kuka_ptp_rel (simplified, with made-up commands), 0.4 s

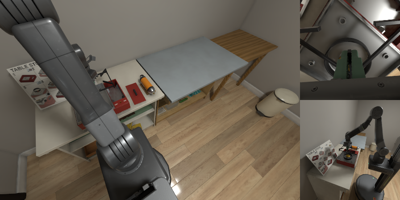R joints -10 34 94 0 52 56, 519 15 177, 0 0 -100, -72 -69 0, 5. Torso joints 500. Base. Camera -105 -37 732, 51 -30 -81, -50 -86 0

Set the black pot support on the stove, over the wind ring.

PTP_REL {A1 -10.78, A2 -2.23, A3 8.38, A4 -0.13, A5 -6.03, A6 10.17}
GRIP(0.0)
